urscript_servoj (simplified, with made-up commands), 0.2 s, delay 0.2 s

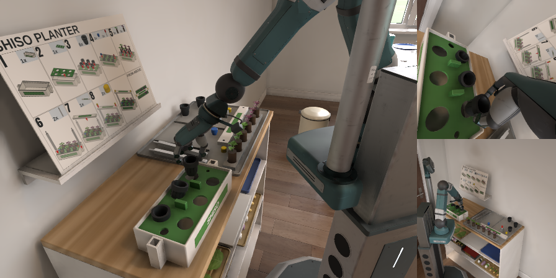R joints -79 16 125 1 -17, 154 490 989, 18 1 -98, -3 100 0, 26, tips 15 18 124, 16 74 125, 6 45 62. Torso joints 649. Base. Camera -497 587 1438, 84 -20 -51, -25 -97 -4
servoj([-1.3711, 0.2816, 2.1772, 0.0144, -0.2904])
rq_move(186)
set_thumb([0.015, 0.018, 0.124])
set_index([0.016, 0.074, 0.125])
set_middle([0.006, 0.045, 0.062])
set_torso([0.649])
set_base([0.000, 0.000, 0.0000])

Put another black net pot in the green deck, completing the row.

servoj([-1.3735, 0.2880, 2.1790, 0.0046, -0.2874])
rq_move(226)
set_thumb([0.016, 0.029, 0.122])
set_index([0.017, 0.063, 0.123])
set_middle([0.006, 0.044, 0.063])
set_base([0.000, 0.000, -0.0002])
